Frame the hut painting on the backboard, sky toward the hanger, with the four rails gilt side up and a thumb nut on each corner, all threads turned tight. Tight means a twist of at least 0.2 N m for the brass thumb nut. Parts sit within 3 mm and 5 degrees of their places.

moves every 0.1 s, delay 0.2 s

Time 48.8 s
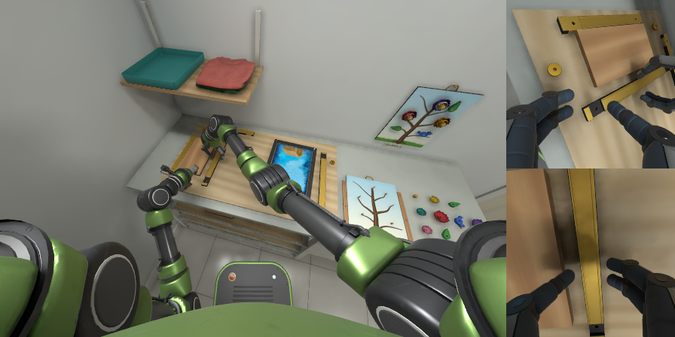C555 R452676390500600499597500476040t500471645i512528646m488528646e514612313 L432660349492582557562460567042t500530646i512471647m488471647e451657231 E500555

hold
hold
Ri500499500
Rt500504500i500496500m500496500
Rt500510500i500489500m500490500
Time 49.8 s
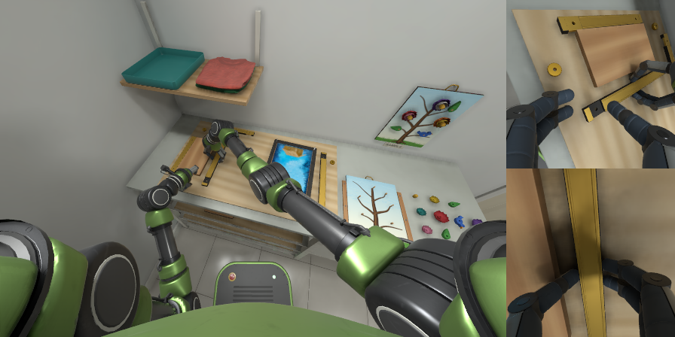C555 R452679390500600500597500476025t500479644i512522645m488522646e514611313 L432660349492582557562460567042t500530646i512471647m488471647e451657231 E500555

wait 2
R501491499
R503482498
R514474497
R529471494 L501499499
R550477490
R567484487
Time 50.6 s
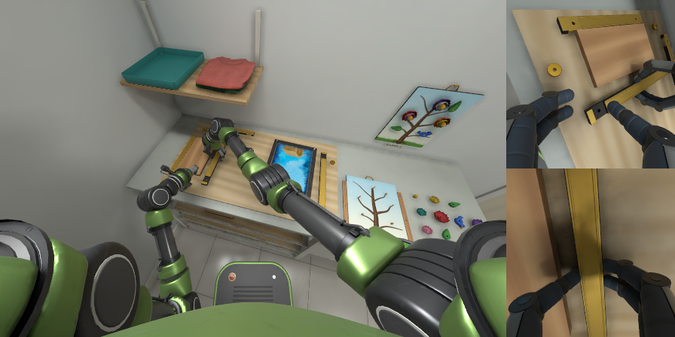C555 R454675390500600500597500476024t500480644i512521646m488521646e517616311 L432660349492582557562459567042t500530646i512471647m488471647e451657231 E500555

R578490484
R583493483
R585494483501500499500
R585495483501501499500
R585495483500502499500
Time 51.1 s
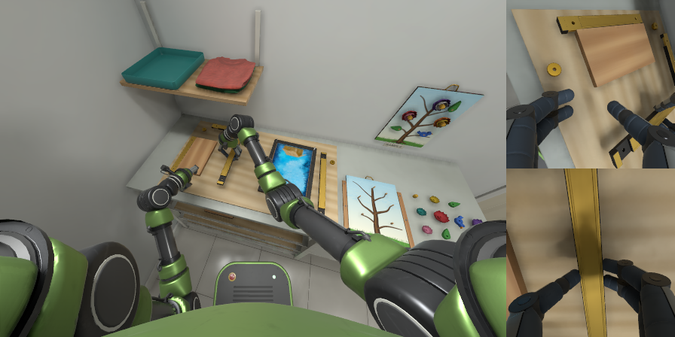C555 R479669385499600500597501476024t500480644i512521646m488521646e532633302 L432660349493582557562459567042t500530646i512471647m488471647e451657231 E500555

R585495483500503499500
R583495484500503499500
R580495485500503499500
R566495487500503499500
R550496490
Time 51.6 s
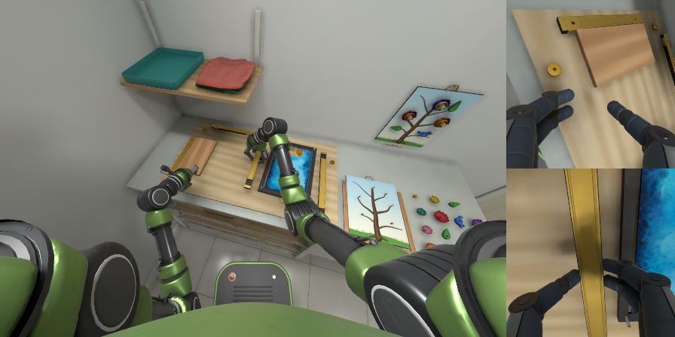C555 R512668379500600501596500473024t500480644i512521646m488521646e547643294 L432660349492582557562459567042t500530646i512471647m488471647e451657231 E500555

R530498494
Rt500518493i500483494m500482493
R506499498
hold
R501499499
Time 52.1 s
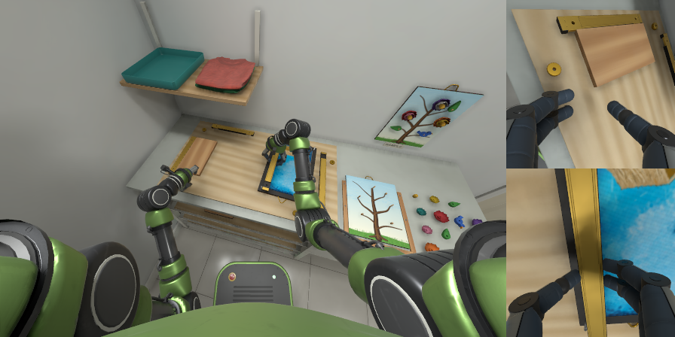C555 R527667377501600501596500471024t500480644i512521646m488521646e552645292 L432660349492582557562460567042t500530646i512471647m488471647e451657231 E500555

hold
R500499499500501500500
hold
R495501501
R488505503
R483507505
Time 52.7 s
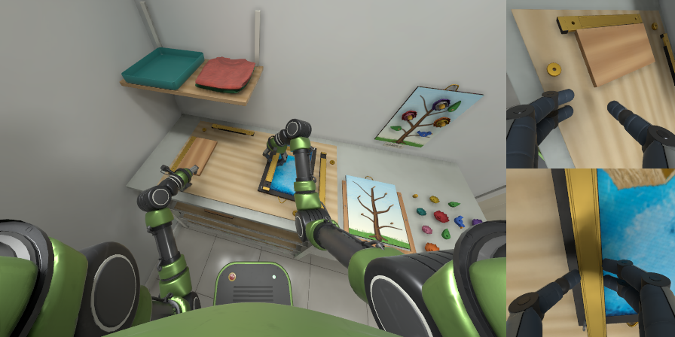C555 R527667377501600501595499470024t500480644i512521646m488521646e552645292 L432660349492582557562460567042t500530646i512471647m488471647e451657231 E500555

R483506505
R487505504
R493506502
R497506500
R499507499501500501500
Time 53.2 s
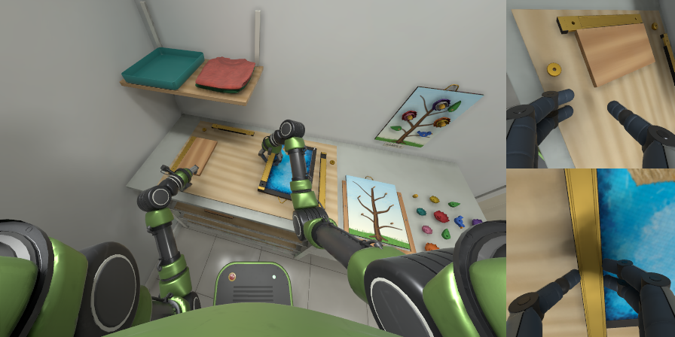C555 R522669378501600501595499470024t500480644i512521646m488521646e550644293 L432660349492582557562460567042t500530646i512471647m488471647e451657231 E500555

R500507499
R500506499
R500504499
hold
R501504499
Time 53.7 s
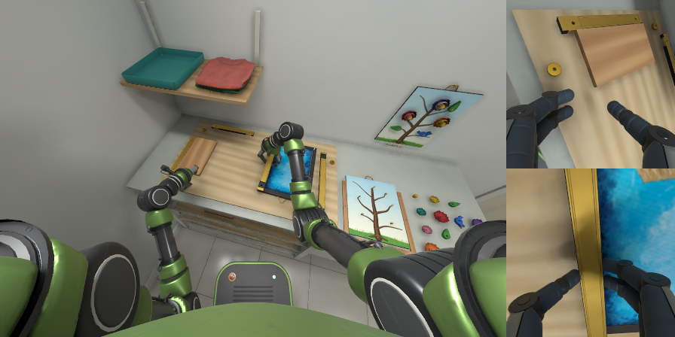C555 R522671379500600502595500470024t500480644i512521646m488521646e550645292 L432660349492582557562460567042t500530646i512471647m488471647e451657231 E500555

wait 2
R500503497
R500502497
R500501497
R501502497
R502502498
R502501500
R502499502
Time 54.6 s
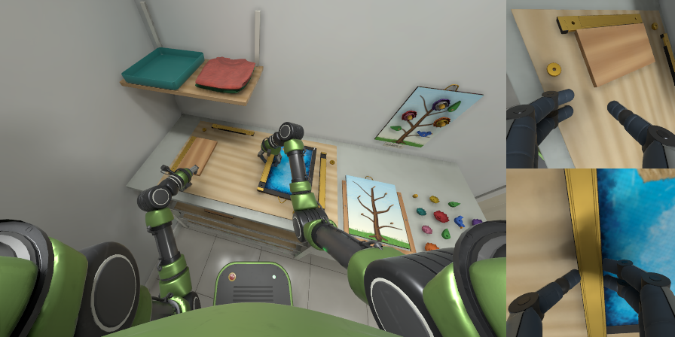C555 R522672378500600501595500470024t500480644i512521646m488521645e550645291 L432660349492582557562460567042t500530646i512471647m488471647e451657231 E500555

R501499502
hold
R499499501
hold
R498499499
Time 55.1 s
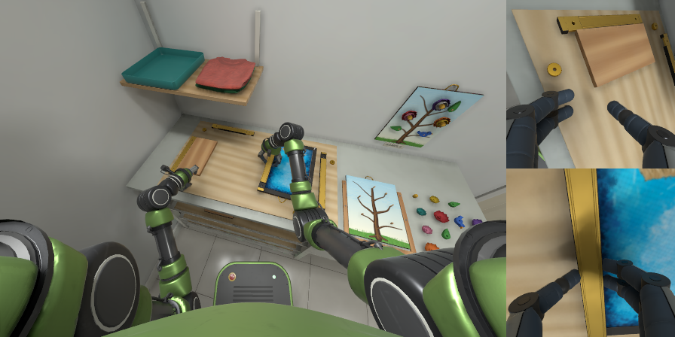C555 R522672379500600501595500470024t500480644i512521646m488521645e550645292 L432660349492582557562460567042t500530646i512471647m488471647e451657231 E500555

R498499497
R499499496
hold
R501500497
R501501498
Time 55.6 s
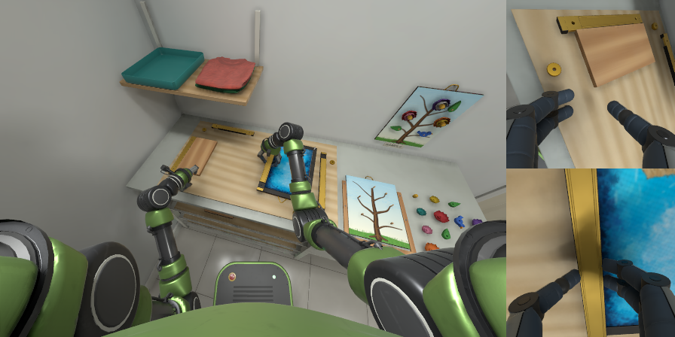C555 R521672379500600502595500470024t500480644i512521646m488521645e550645291 L432660349492582557562460567042t500530646i512471647m488471647e451657231 E500555

R501501499
R501501500
hold
hold
hold
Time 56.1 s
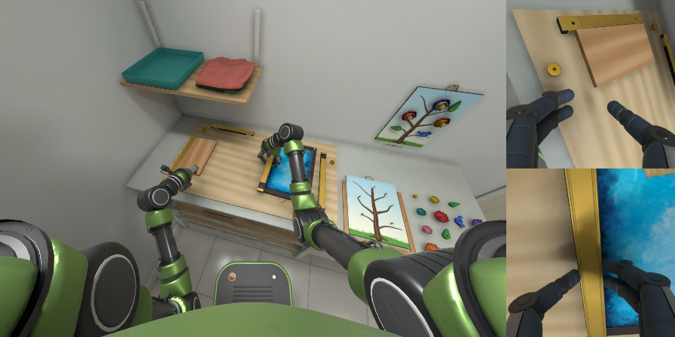C555 R522673378500600501595500470024t500480644i512521646m488521645e550645291 L432660349492582557562460567042t500530646i512471647m488471647e451657231 E500555

hold
R500502499
R500506499
R500508499
R500508499
hold
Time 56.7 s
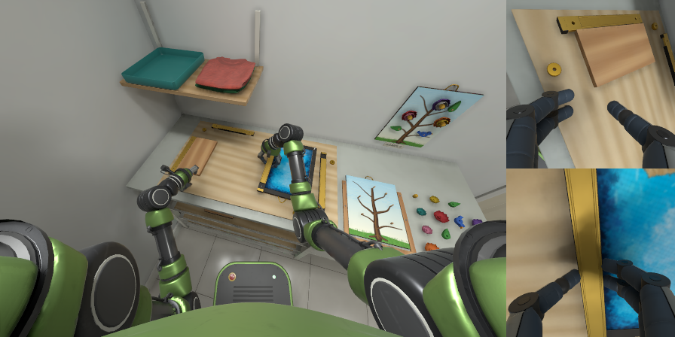C555 R522674379500600501595500470024t500480644i512521646m488521645e550645291 L432660349492582557562460567042t500530646i512471647m488471647e451657231 E500555

R501503499
Rt500518494i500483494m500483494
hold
hold
R500499499t500514495i500487496m500487496 L508500500499502500500
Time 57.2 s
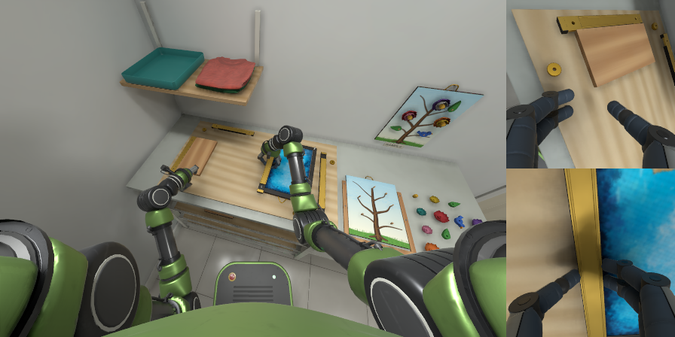C555 R522676379500600501595500470024t500479644i512521646m488521645e550646291 L432660349492582557562460567042t500530646i512471647m488471647e451657231 E500555

Rt500505499i500496499m500496499 L519500502497505500500
R500498499t500499500i500501500m500501500 L537501504495511500500
R500496499t500498500i500502500m500502500 L554502507492516500500
R500490499t500497500i500503500m500503500 L567503509490519501500
R503482499501501500500i500503500m500503500 L575504510489521501500
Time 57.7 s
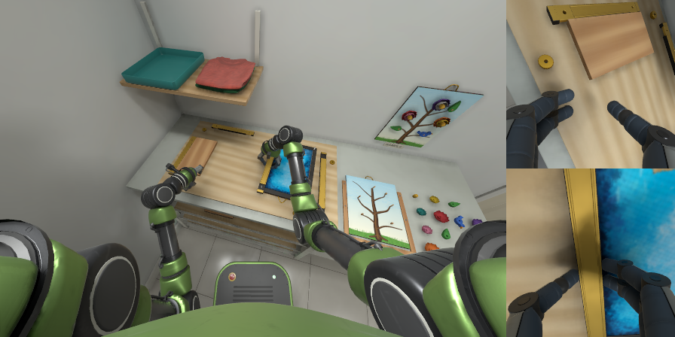C555 R522676379500600501595500470028t500477645i512522646m488522646e550646291 L441661350497584553568463563042t500530646i512471647m488471647e449658233 E500555

R516478495509505502500t500498500 L579504510492522501500
R532477490520509505500t500497500i500502500m500502500 L580504509495522501500
R551482483531514508500i500502500m500502500 L580505508501522500500
R564485478537518508500t500498501m500502501 L581504507505521499500
R572488475535521507500t500498501 L581505507505520498500
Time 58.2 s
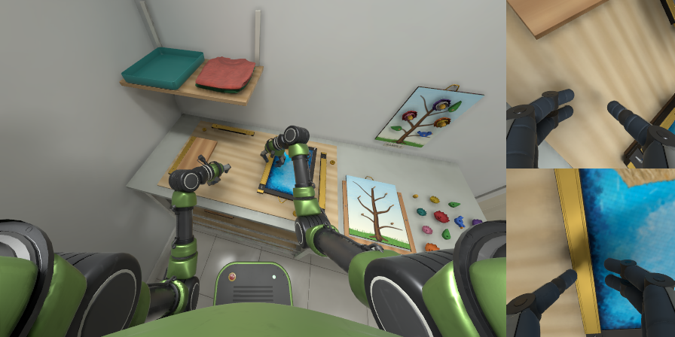C556 R529669377497598517593509463035t500473645i512526646m488526646e554650281 L471663354509589544584470545042t500530646i512471647m488471647e447658245 E500555

R576489475529523506500 L581504509503519499500
R576490477518523504500i500501501 L580505510499518500500
R576491479508524503500 L580505511495518502500
R576491481500524503500 L580505511491517505500
R576491481496524503500 L581504511487516507500
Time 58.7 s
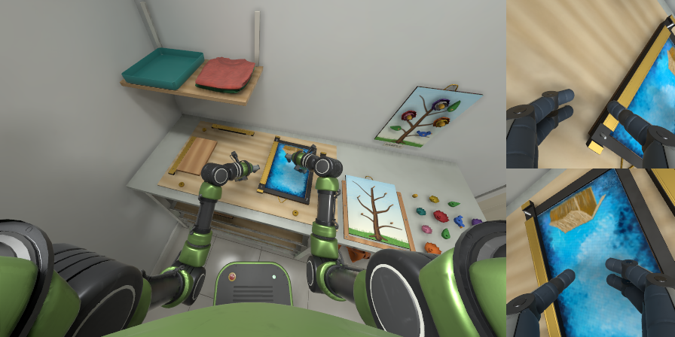C555 R557664370500586550578532446039t500472646i512528647m488527647e558658254 L502665358520589542593469522042t500530646i512471647m488471647e450658256 E500555

R574491480501524503500 L581503511484515510500
R570491480507523502500 L581503511481514513500
R557493482510519500500 L580502511480513515500
R542494487509514499500 L576502510479512516500
R524496492506509499500 L562500507482510513500
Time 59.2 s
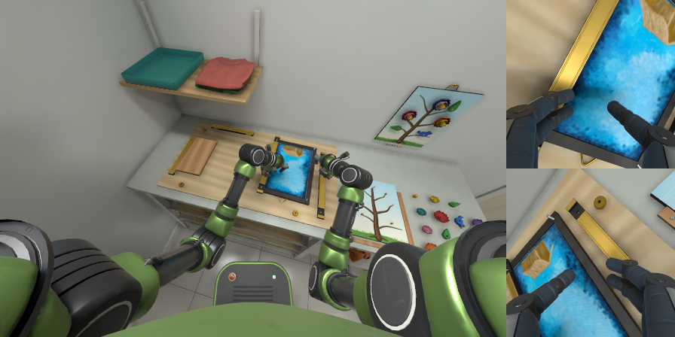C555 R585661362512585552556537426039t500472646i512528647m488527647e558658249 L533668362513597518599486507042t500530646i512471647m488471647e468648281 E500555

R512498496 L546500505487507510500
L526500502492504506500
hold
hold
hold
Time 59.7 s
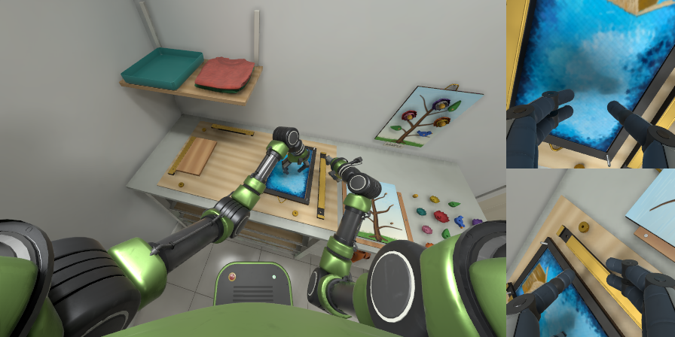C555 R592661360516582555551541424039t500472646i512528647m488527647e557658246 L550668364500600500600500499042t500530646i512471647m488471647e483633296 E500555

hold
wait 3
R497499499 L498499499
hold
L498499499
hold
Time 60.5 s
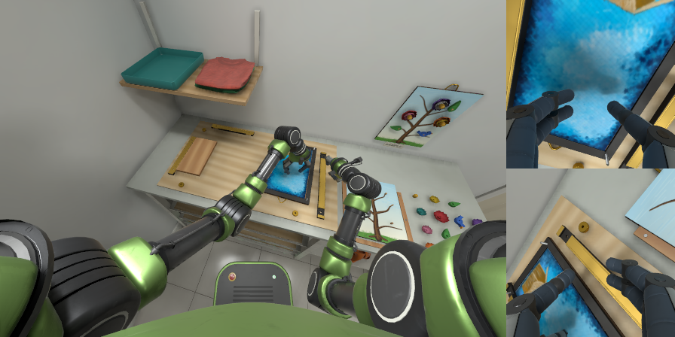C555 R591661361516582555551541424039t500472646i512528647m488527647e557658246 L551668364500600500600500499042t500530646i512471647m488471647e484633296 E500555

hold
B500500499
B503500490
B507500473
B512499454
R500500501 B515498442
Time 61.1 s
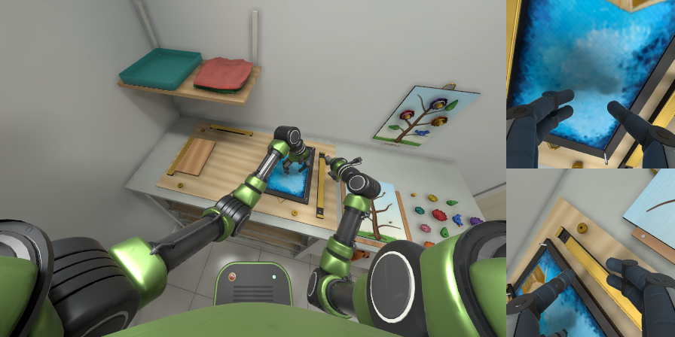C555 R591660361517582555551541424039t500472646i512528647m488527647e558658246 L551668364500600500600500499042t500530646i512471647m488471647e484633297 E500555

B517498437
B516499441
B512499452
B507499469
hold
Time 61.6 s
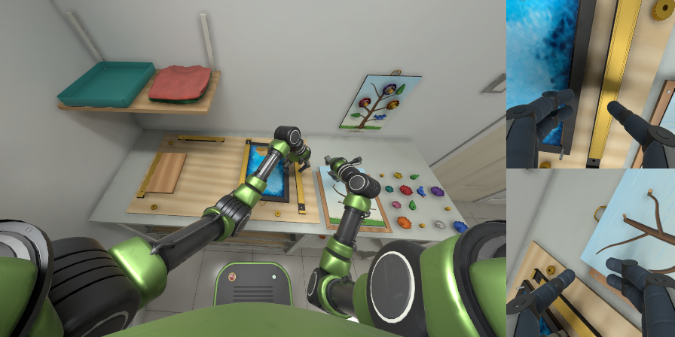C556 R591661360516582555551541424039t500472646i512528647m488527647e557658245 L550668364500600500600500499042t500530646i512471647m488471647e483633295 E500555

hold
hold
hold
hold
hold
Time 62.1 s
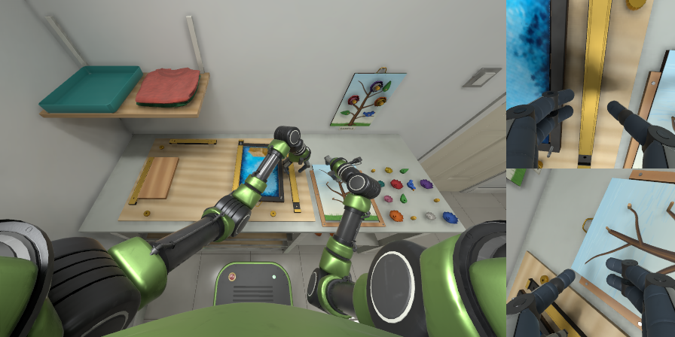C555 R591661361516582555551541424039t500472646i512528647m488527647e557658246 L550668364500600500600500499042t500530646i512471647m488471647e484633296 E500555

hold
hold
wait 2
L500514499
L500527500
L500532499
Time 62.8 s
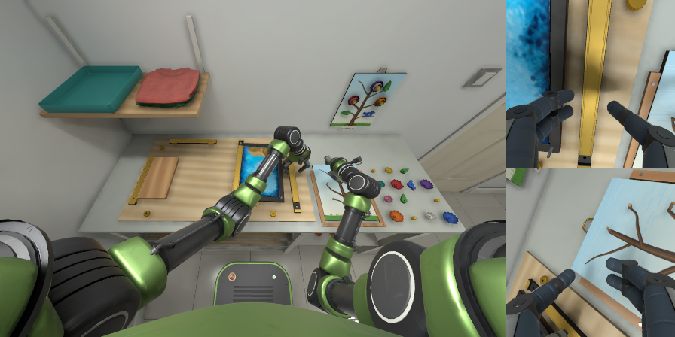C555 R591661361516582555551541424039t500472646i512528647m488527647e557658246 L550668364500600500600500499042t500530646i512471647m488471647e483633296 E500555

L499527499
L499518499
L499512499
L499507499
hold
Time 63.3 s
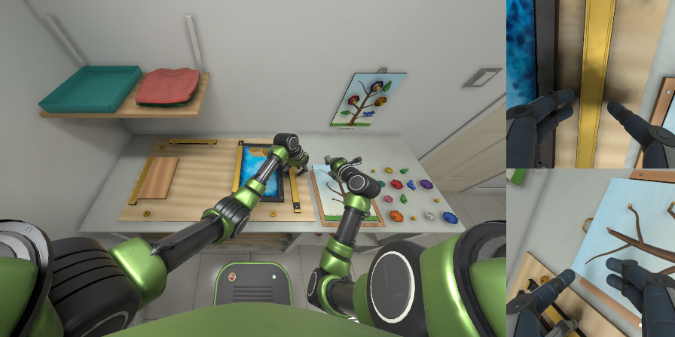C555 R591661361516582555551541424039t500472646i512528647m488527647e557658246 L551678364500600500600500499042t500530646i512471647m488471647e483634295 E500555

L499502499
Lt500495500i500505500m500504500
Lt500489500i500511500m500512500
Lt500491498i500507499m500507499
Lt500482494i500514496m500514496
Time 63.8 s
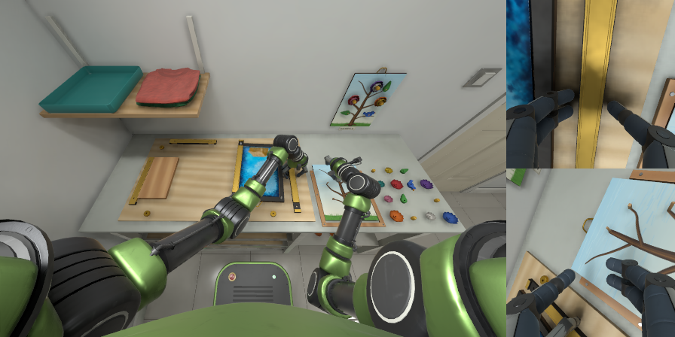C555 R591661361517582555551541424039t500472646i512528647m488527647e557658246 L551679364500600500600500499038t500528646i512473647m488472647e483634295 E500555

Lt500477490i500518494m500518494
Lt500480491m500517494
Li500518494m500518494
Lt500481492
Lt500481493
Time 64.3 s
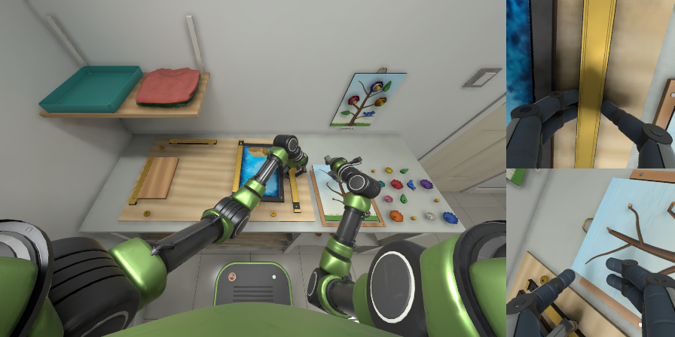C555 R591661361517582555551541424039t500472646i512528647m488527647e557658246 L551679364500600500600500499024t500520644i512478646m488479646e483634295 E500555

hold
hold
L499494499
L499486499
L499473499
L495464501
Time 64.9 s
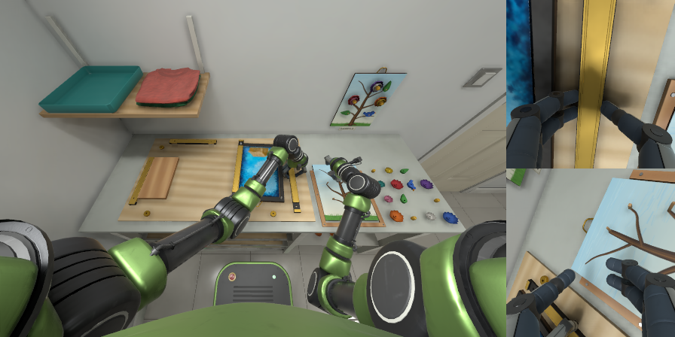C555 R591661361516582555551541424039t500472646i512528647m488527647e557658246 L551679364500600500600500499024t500520644i512479646m488479646e483634295 E500555

L481466507
L464475514500501500500
L450485520500502500500
L445491522500503500500
L452494519500503500500
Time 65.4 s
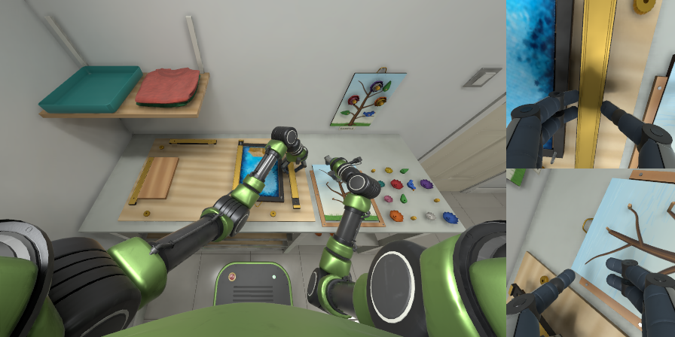C555 R591661361516582555551541424039t500472646i512528647m488527647e557658246 L544668367500600500600500499024t500520644i512479646m488479646e480634297 E500555

L463496514
L478497508
hold
L495499500
hold
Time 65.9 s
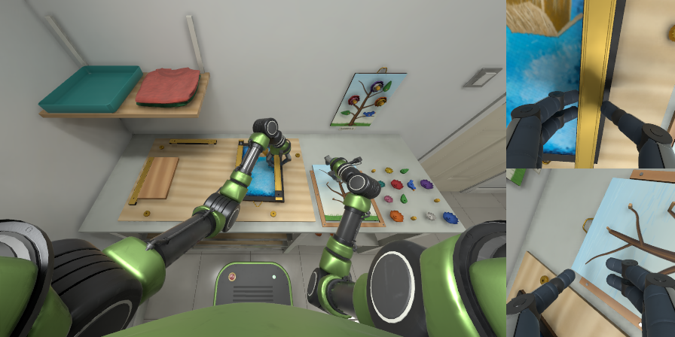C555 R591661361516582555551541424039t500472646i512528647m488527647e557658246 L530667373500600500600500496024t500520644i512479646m488479646e474635300 E500555

hold
hold
L508502499500501500500
L516505499
L519507499
L516506499500501500500
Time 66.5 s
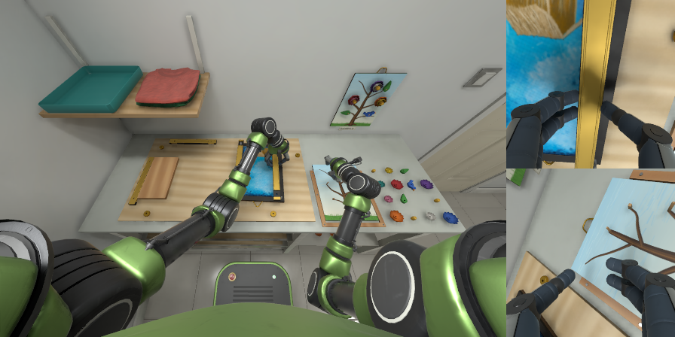C555 R591661361517582555551541424039t500472646i512528647m488527647e557658246 L530667373500600500600500495024t500520644i512479646m488479646e475634300 E500555

L510506499
L505506499
L501506499
L500506499
L499506499
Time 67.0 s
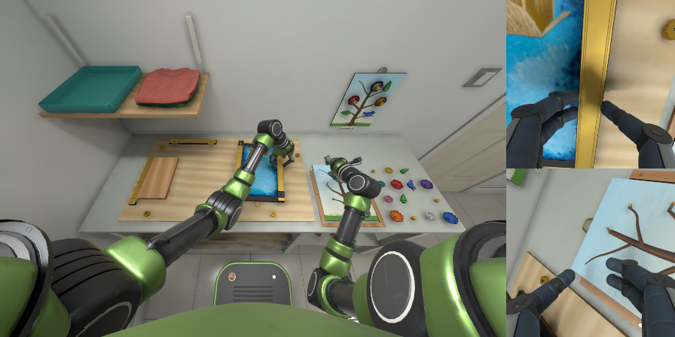C555 R591661361516582555551541424039t500472646i512528647m488527647e557658246 L535670373500600500600500494024t500520644i512479646m488479646e477633300 E500555

L499505499
L499504499
hold
L499502500
hold
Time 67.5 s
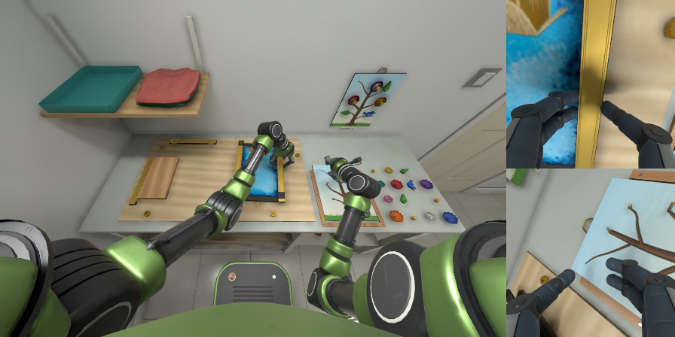C555 R591661361516582555551541424039t500472646i512528647m488527647e557658246 L535672373500600500600500494024t500520644i512479646m488479646e477633300 E500555

hold
hold
L500499500
L500499500500499499500
hold
L499499499
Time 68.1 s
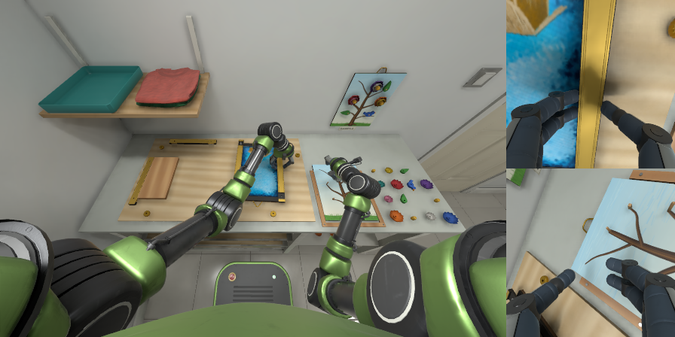C555 R591661361516582555551541424039t500472646i512528647m488527647e557658246 L535673373500600500600500494024t500520644i512479646m488479646e477633300 E500555

L498499499500501500500
hold
L497499499500502500500
hold
hold
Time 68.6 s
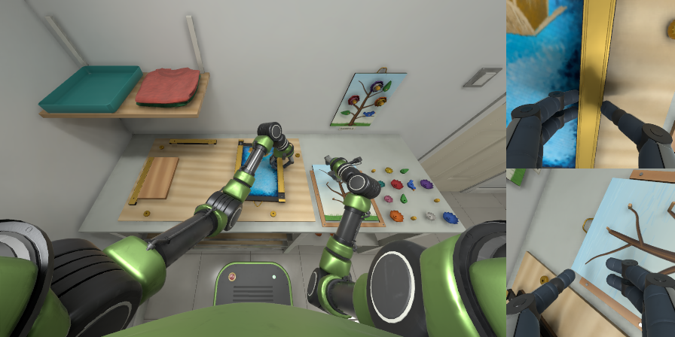C555 R591661361516582555551541424039t500472646i512528647m488527647e557658246 L535673373500600500600500494024t500520644i512479646m488479646e477633300 E500555

L498500499500500500500
L499500499500499500500
hold
hold
hold
L499502499
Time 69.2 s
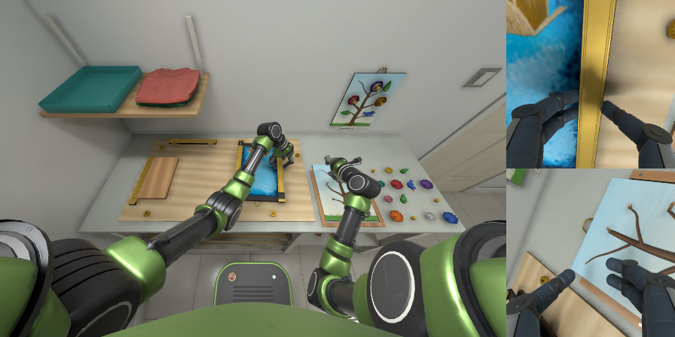C555 R591661361516582555551541424039t500472646i512528647m488527647e557658246 L535673373500600500600500494024t500521644i512479646m488480646e476633300 E500555

L499505499
L499507499
L499507499
L499506499
hold
hold
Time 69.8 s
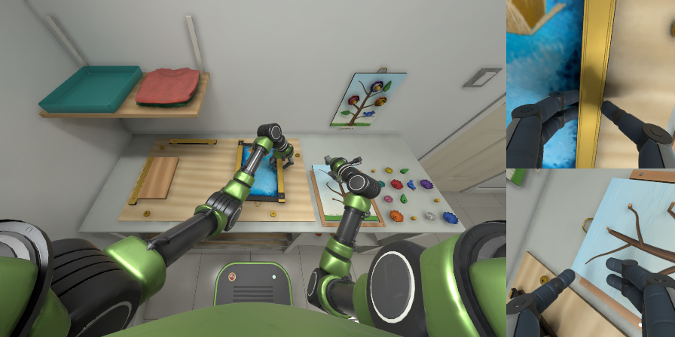C555 R591661361516582555551541424039t500472646i512528647m488527647e557658246 L535675373500600500600500494024t500521644i512479646m488480646e476634300 E500555

hold
hold
Lt500485495i500514496m500513496
Lt500495499i500505499m500504499
Lt500501500i500499500m500499500
Lt500502500i500498500m500498500
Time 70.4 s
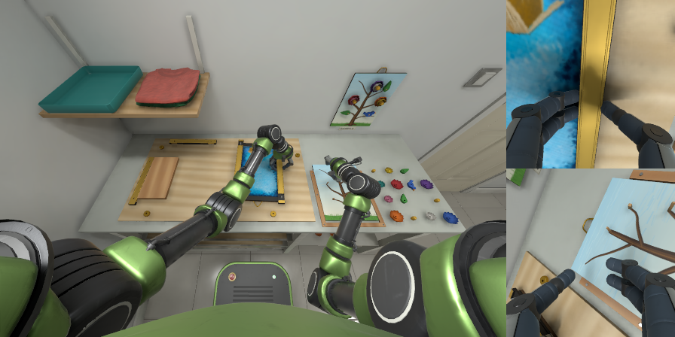C555 R591661361516582555551541424039t500472646i512528647m488527647e557658246 L535676373500600500600500494024t500521644i512479646m488479646e476634300 E500555

Lt500503500i500497500m500497500
Lt500503500i500497500m500497500
Li500497500
Lt500502500m500497500
Lt500502500i500498500
Lt500502500
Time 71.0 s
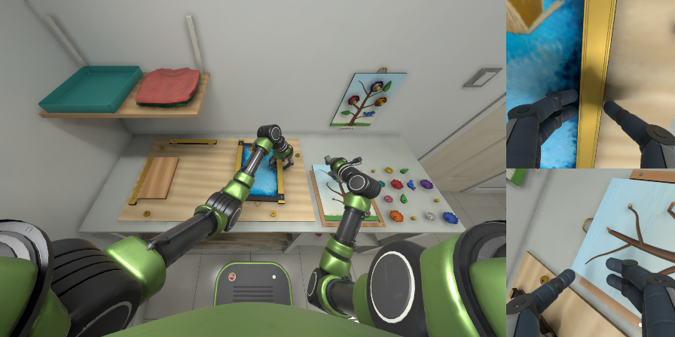C555 R591661361516582555551541424039t500472646i512528647m488527647e557658246 L535676373500600500600500494035t500526645i512474646m488474646e476634300 E500555

hold
L499498499i500499500m500499500
L499496499
L499489499
L497481500502501501500
L484477505508505502500t500497500i500503500m500503500
L468477511516509505500t500501500i500499500m500499500
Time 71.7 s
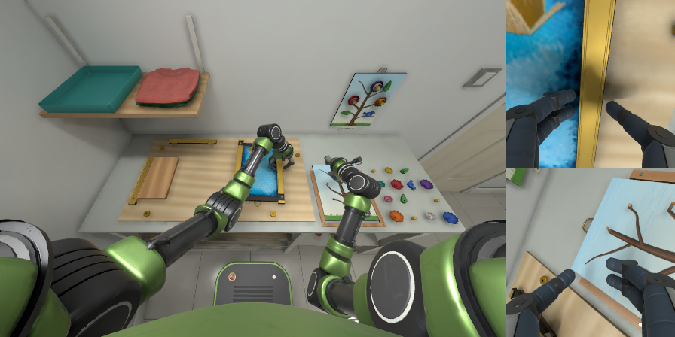C555 R591661361516582555551541424039t500472646i512528647m488527647e557658246 L535673373500600500600500494038t500528645i512473646m488473646e476633300 E500555

L449480518524515508500t500497500i500502500m500502500
L436483521529519511500t500501500i500499500m500500501
L428483522531522514500
L424482520531524516500
L423480517530525518500
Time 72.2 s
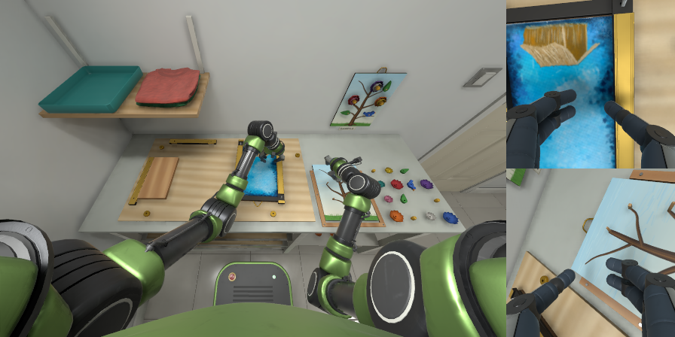C555 R591661361516582555551541424039t500472646i512528647m488527647e557658246 L517666381493595530596514477036t500527645i512473646m488474647e470640295 E500555

L422478513529527521500m500500499
L422476510527528523500
L422475507525529525500
L421475504523530528500i500501500
L421476502521531530500
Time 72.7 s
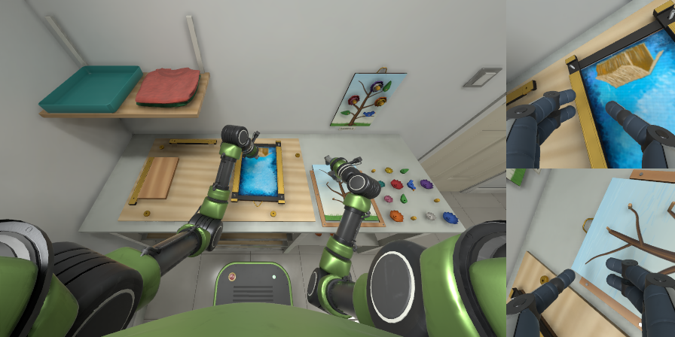C555 R591661361516582555551541424039t500472646i512528647m488527647e557658246 L487657388489574567576550458037t500528645i512473646m488474646e458648285 E500555

L420479499518533532500
L420481497515534534500
L419486494511536536500
L418491492508537538500
L418497490503537539500
